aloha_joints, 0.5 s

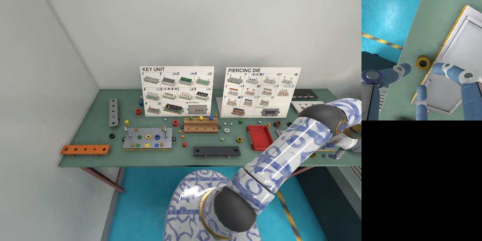R joints 47 58 -37 60 32 72 -75, 315 -545 64, -1 0 -100, 100 -10 -1, 41, tips 0 -28 147, 25 14 147, -24 14 147. Torso joints 519. Base. Camera 15 151 687, 61 0 -79, 0 -100 0
[0.827, 1.005, -0.648, 1.039, 0.555, 1.259, -1.305, 0.29, 0.000, -0.028, 0.147, 0.025, 0.014, 0.147, -0.024, 0.014, 0.147, 0.519, 0.000, 0.000, 0.000]

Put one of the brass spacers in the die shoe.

[0.836, 1.020, -0.617, 1.058, 0.544, 1.215, -1.399, 0.29, 0.000, -0.028, 0.147, 0.025, 0.015, 0.146, -0.025, 0.014, 0.146, 0.520, 0.000, 0.000, 0.000]
